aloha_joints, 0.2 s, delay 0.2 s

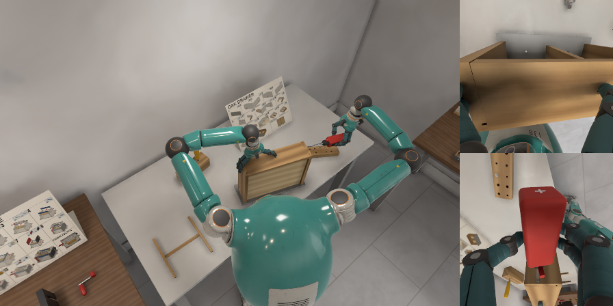R joints 92 95 -64 92 -62 94 11, 453 -392 275, -3 25 -97, -98 -19 -2, 34, tips 0 -23 143, 12 29 148, -12 29 147. L joints 117 54 -74 118 -72 79 10, 376 19 264, 4 -18 -98, 18 -97 18, 126, tips 0 92 134, 12 -91 135, -12 -91 135. Torso joints 450. Base. Camera -394 236 1403, 59 -7 -80, -14 -99 -2
[2.044, 0.946, -1.289, 2.053, -1.262, 1.376, 0.179, 1.00, 0.000, 0.092, 0.134, 0.012, -0.091, 0.135, -0.012, -0.091, 0.135, 1.610, 1.665, -1.119, 1.609, -1.083, 1.633, 0.193, 0.27, 0.000, -0.023, 0.143, 0.012, 0.029, 0.148, -0.012, 0.029, 0.147, 0.450, 0.000, 0.000, 0.000]

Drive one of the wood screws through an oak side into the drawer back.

[2.047, 0.924, -1.292, 2.038, -1.268, 1.366, 0.181, 1.00, 0.000, 0.090, 0.136, 0.012, -0.073, 0.145, -0.012, -0.073, 0.145, 1.617, 1.647, -1.118, 1.614, -1.065, 1.642, 0.210, 0.16, 0.000, 0.016, 0.120, 0.012, -0.010, 0.130, -0.012, -0.011, 0.129, 0.450, 0.000, 0.000, 0.000]
